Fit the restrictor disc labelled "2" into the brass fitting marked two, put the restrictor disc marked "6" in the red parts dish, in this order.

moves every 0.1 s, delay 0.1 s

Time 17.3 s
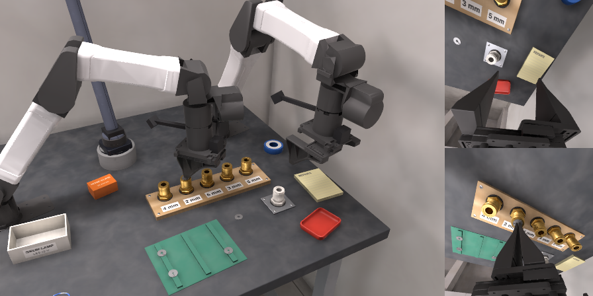C533 R476636429500600500544500590002 L545625433499600501580501560075

hold
hold
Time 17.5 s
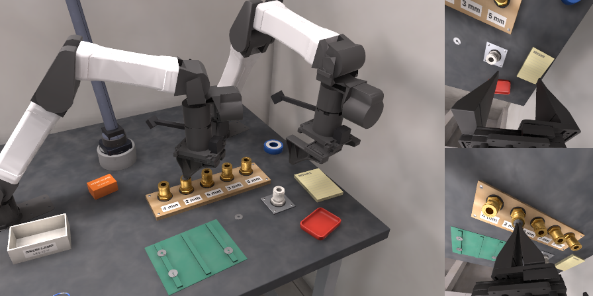C533 R476636429500600500544500590002 L545625433499600501580501560075

R498500500500499501500
R499499503500499502526
R500496502
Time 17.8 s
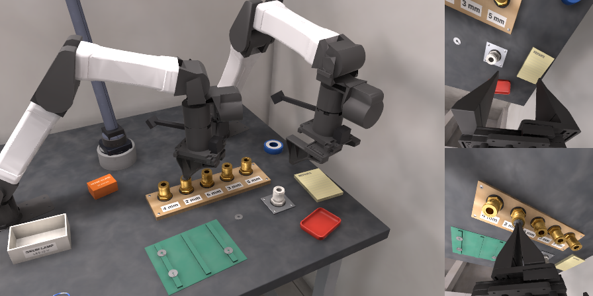C533 R476636429500600500544500590002 L545625433498600501580501560075

R503495500
R503497500
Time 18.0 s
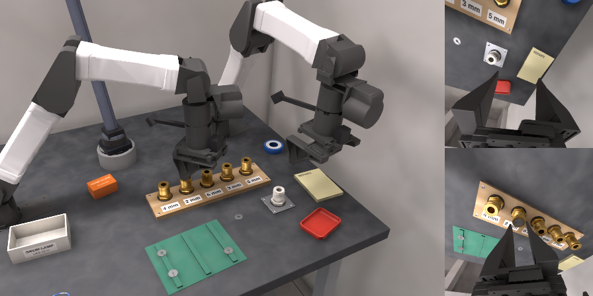C533 R476634429499600500544500590028 L545625433498600501580501560075

hold
hold
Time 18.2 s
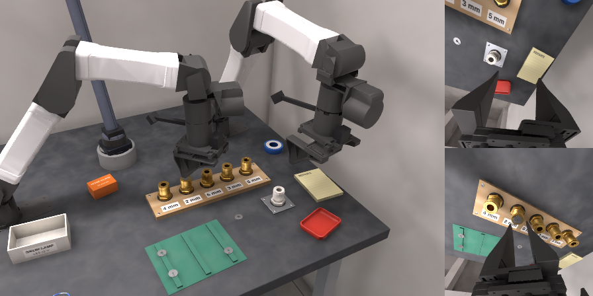C533 R476633429500600500544500590028 L545625433499600501580501560075

R500503500500500501500
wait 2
R500486498500500499500 L491500495499505500486
R498470493500500497500 L481502488499509499473
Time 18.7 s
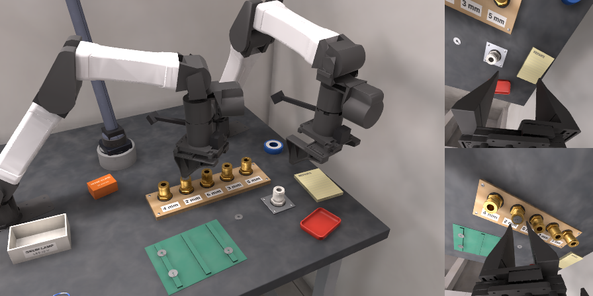C533 R476633429500600500544500590028 L545625433498600501580501560075

R486467486 L468508481500514500500
R471472477500500499500 L460512476501517500486
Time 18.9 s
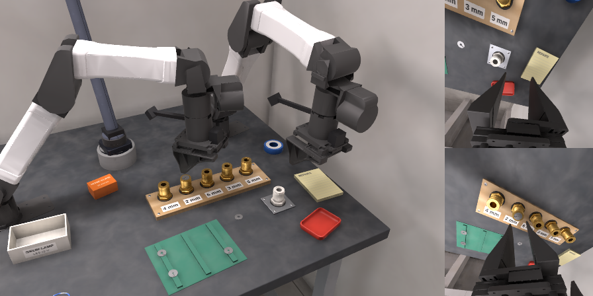C533 R476629428500600500544500590028 L541626430499600501583501555048

R458478469 L456511471500519499500
R455485466 L456510469499520499500
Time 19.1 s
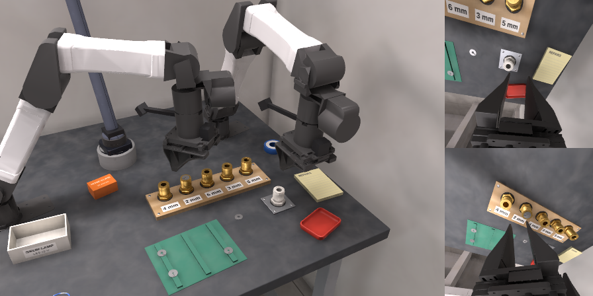C533 R470625423500600500544500590028 L533627425499600500589501546034

R455490467 L455511469500521499500
R458493471 L456512469500521499500
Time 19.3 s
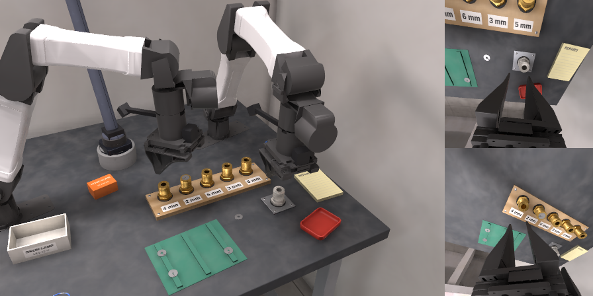C533 R462623417501600500545500589028 L525629419499600499594501534034

R464495476 L458516471500521499500
R471496481 L463520475499521499500
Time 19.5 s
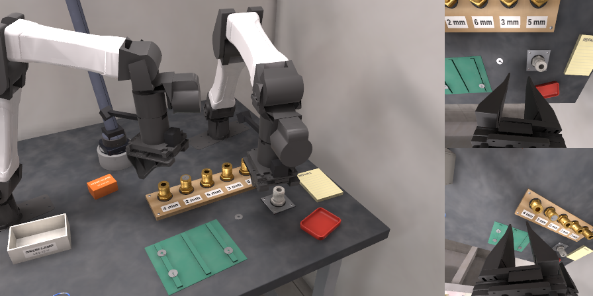C533 R454622411500600500544500590028 L516631414499600500598501522034

R483497488 L474526485501520499500
R492498494 L485530494502518499500
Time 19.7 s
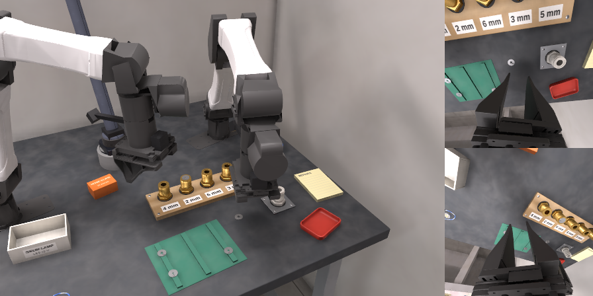C533 R449621408500600500544500590028 L510635410500600499600500509034

R498499498500500499500 L493530502503515499500
L497525505503512500500
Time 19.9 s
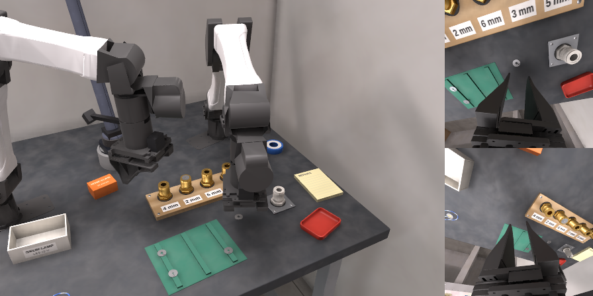C533 R449621408500600500544500590028 L507639408500600499600500498034

L499517504
R499498498
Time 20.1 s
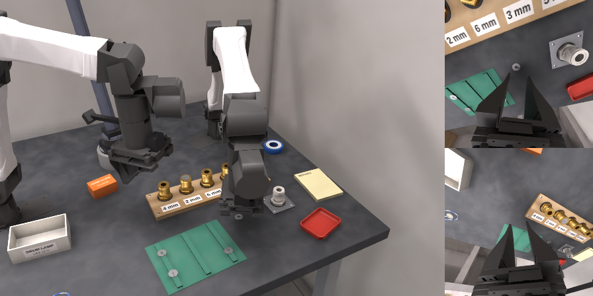C533 R449621408500600500544500590028 L507642409500600500600500492034

hold
R499499499
hold
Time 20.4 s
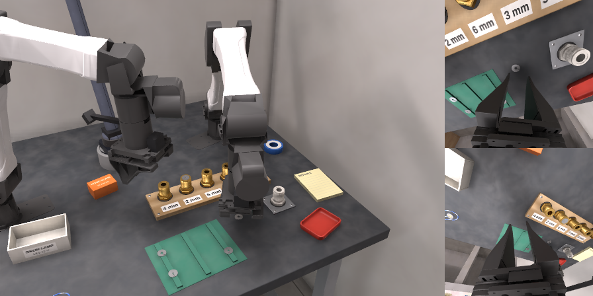C533 R449621408501600501545499589028 L507643409500600500600500491034

hold
L494509503499501500500
L490512504497500501500
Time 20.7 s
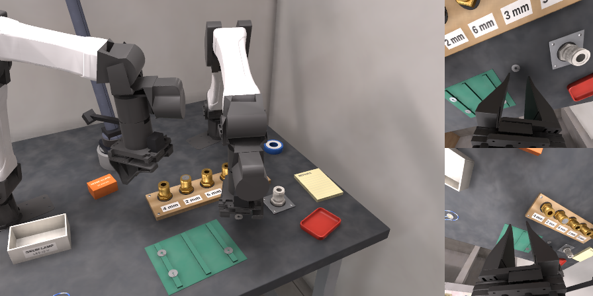C533 R449621408500600500545500589028 L507643409500600500600500491034

L491512504496500501500
L495507502
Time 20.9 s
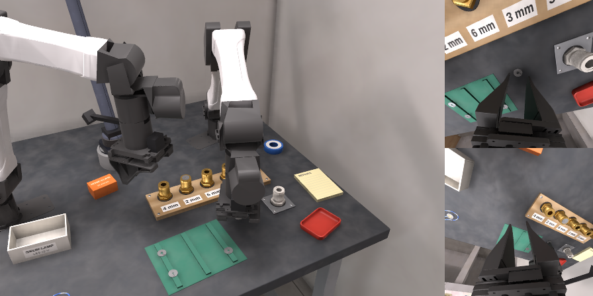C533 R449621408500600500545500589028 L506647410499600499600501491034

L497508500497500501500
L497511501499500501500
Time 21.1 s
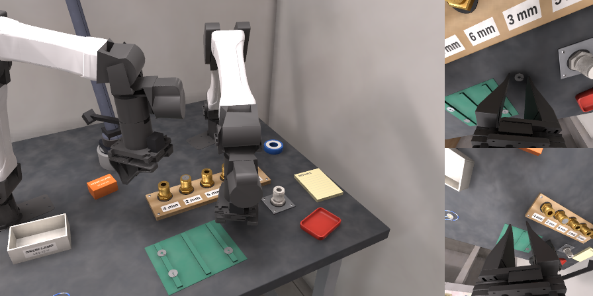C533 R449621408500600500545500589028 L505649411499600498600501491034

L497512503501500501500
L497516505502500501500
L496519507504500501500
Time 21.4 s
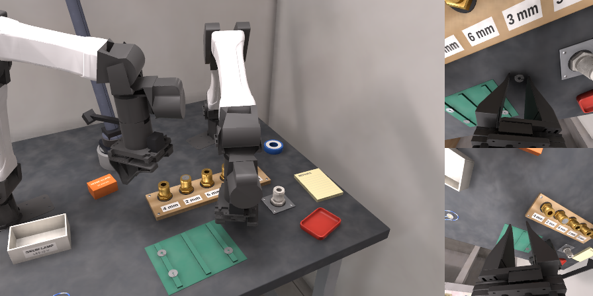C533 R449621408500600500545500589028 L505650410499600498600501491034

L496522508505500502488
L496523509
hold
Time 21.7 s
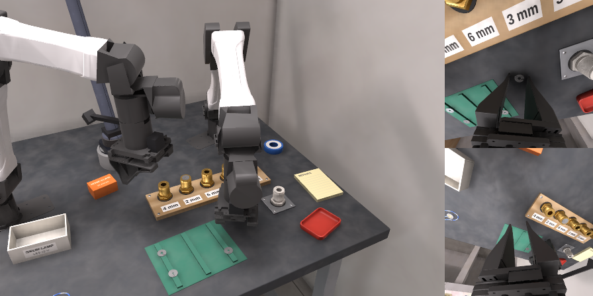C533 R449621408500600500545500589028 L505650411499600498600501491026

hold
hold
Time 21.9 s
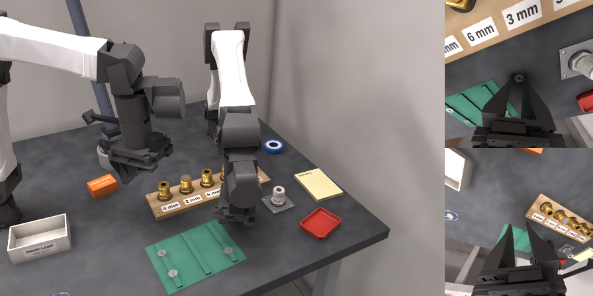C533 R449621408500600500545500589028 L505650411499600498600501491022

hold
L496522509505499502492
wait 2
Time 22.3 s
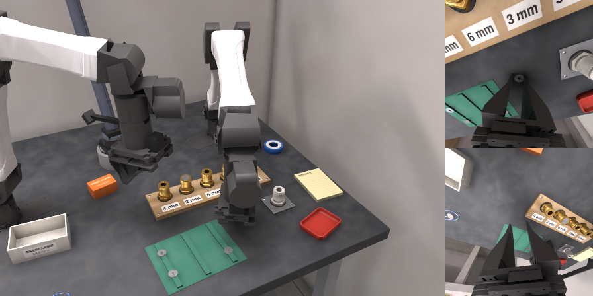C533 R449621408500600500545500589028 L505650411499600498600501491017

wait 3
L498517510498500502500
L501513511491500502500
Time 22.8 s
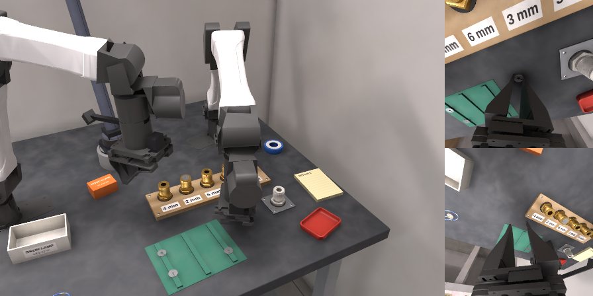C533 R448621408500600500545500589028 L505650411499600498600501491017

L500512510485500503500
L501513506484500503500
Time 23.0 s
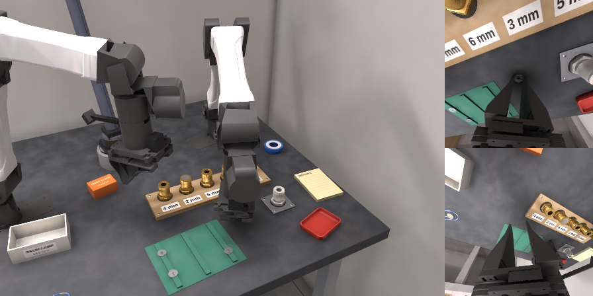C533 R448621408500600500545500589028 L505650412499600493600501491017

L501515505488500502500
L501512503493500502500
